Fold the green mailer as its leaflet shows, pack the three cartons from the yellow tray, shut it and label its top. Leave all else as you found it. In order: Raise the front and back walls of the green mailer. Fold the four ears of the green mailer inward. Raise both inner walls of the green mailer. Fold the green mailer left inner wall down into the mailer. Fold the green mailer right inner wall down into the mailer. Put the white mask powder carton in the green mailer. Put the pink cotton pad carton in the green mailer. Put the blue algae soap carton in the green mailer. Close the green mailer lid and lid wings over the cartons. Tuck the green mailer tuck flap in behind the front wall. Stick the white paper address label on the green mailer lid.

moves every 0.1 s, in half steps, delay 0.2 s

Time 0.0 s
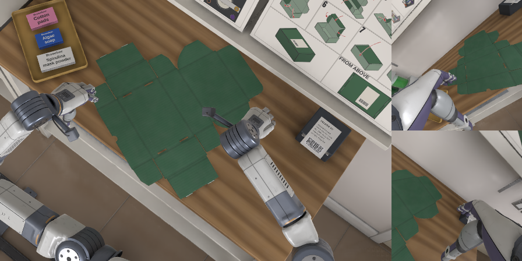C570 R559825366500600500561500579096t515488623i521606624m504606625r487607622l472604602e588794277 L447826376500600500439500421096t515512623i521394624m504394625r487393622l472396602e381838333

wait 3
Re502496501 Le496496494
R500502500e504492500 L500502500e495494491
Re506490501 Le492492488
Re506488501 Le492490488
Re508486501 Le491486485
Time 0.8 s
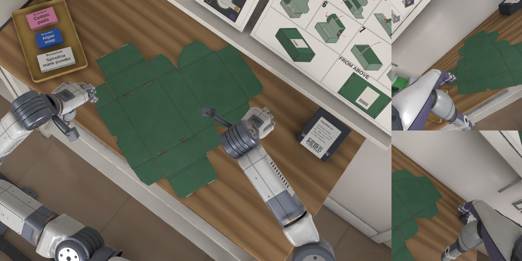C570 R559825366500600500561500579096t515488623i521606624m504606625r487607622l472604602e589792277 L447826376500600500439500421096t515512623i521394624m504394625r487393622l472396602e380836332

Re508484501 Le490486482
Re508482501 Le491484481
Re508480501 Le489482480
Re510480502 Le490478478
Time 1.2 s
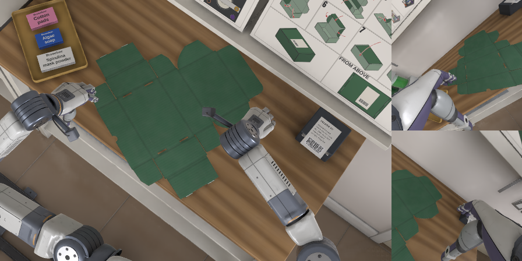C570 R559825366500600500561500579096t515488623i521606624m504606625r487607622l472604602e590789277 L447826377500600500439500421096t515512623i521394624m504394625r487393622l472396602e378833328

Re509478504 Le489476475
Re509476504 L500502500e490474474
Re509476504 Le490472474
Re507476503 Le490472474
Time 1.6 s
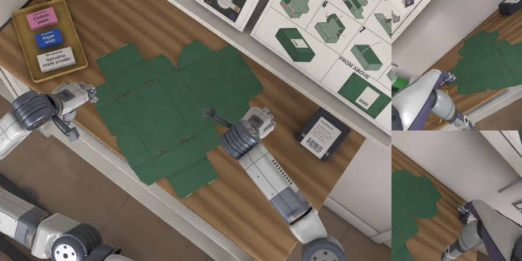C570 R559825366500600500561500579096t515488623i521606624m504606625r487607622l472604602e592784278 L447827377500600500439500421096t515512623i521394624m504394625r487393622l472396602e376828323

Re507476503 Le492472474
Re507476503 Le492470474
Re507476503 Le492468474
Re507476503 Le494468475
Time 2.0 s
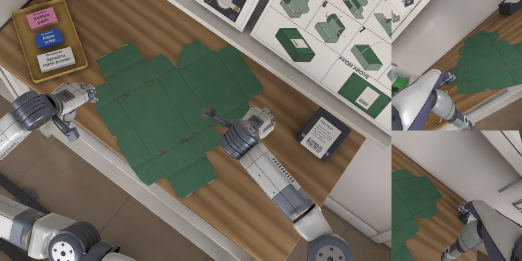C570 R559825366500600500561500579096t515488623i521606624m504606625r487607622l472604602e594779278 L447827377500600500439500421096t515512623i521394624m504394625r487393622l472396602e374822318

Re505474504 Le494466475
Re505476504 Le494466475
Re505478504 Le495464478
Re505478504 Le495464478
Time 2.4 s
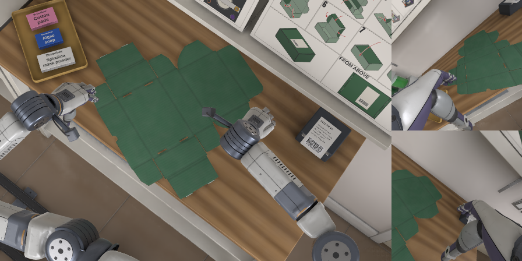C570 R559825366500600500561500579096t515488623i521606624m504606625r487607622l472604602e595774279 L447827376500600500439500421096t515512623i521394624m504394625r487393622l472396602e373815313

Re505476504 Le496464480
Re503476503 Le496462480
Re503478503 L500498500e497464483
Re502480505 Le497464483
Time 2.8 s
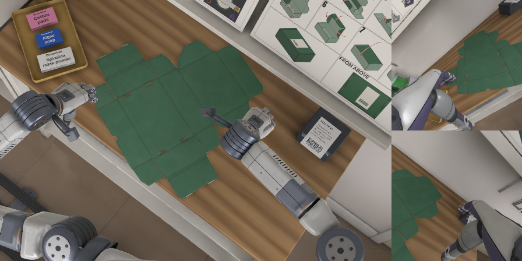C570 R559825366500600500561500579096t515488623i521606624m504606625r487607622l472604602e596769280 L447827377500600500439500421096t515512623i521394624m504394625r487393622l472396602e372807309

Re502480505 Le498466486
Re501484503 Le497470488
Re501488503 Le498476490
R500498500e501488503 Le499482493
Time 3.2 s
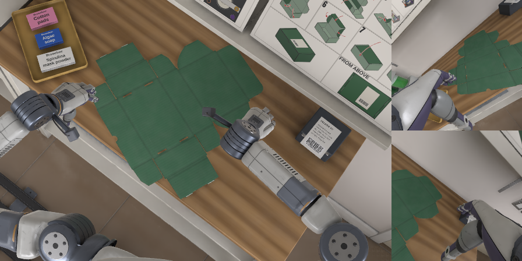C570 R559825366500600500561500579096t515488623i521606624m504606625r487607622l472604602e596765281 L447826376500600500439500421096t515512623i521394624m504394625r487393622l472396602e371800306

Re502492501
hold
R500498500e500494500 L500498500e499490497
Le499490497
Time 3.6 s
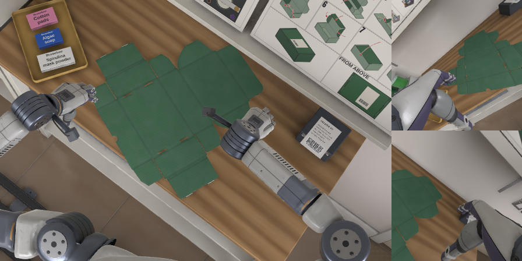C570 R559825366500600500561500579096t515488623i521606624m504606625r487607622l472604602e596764281 L447827376500600500439500421096t515512623i521394624m504394625r487393622l472396602e371797305

hold
hold
hold
R474486466500478500500
